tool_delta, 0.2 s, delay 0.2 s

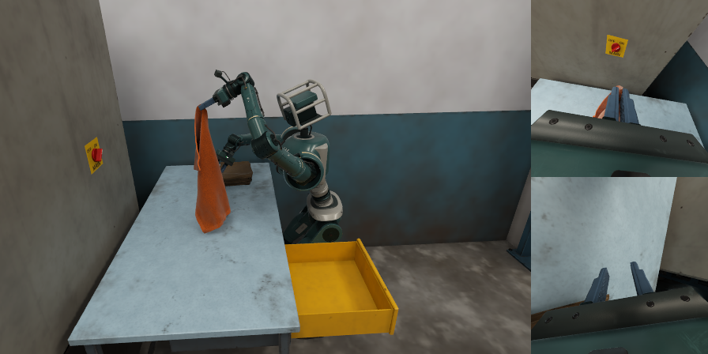R -287 734 1714, -51 79 -33, -70 -61 -37, 39. L -268 293 1382, -88 47 -1, -2 -1 100, 5. Base. Camera 1686, 0 41 91, 100 1 0

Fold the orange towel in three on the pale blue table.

R519512475501516516527 L505498490483502508495 B500500500
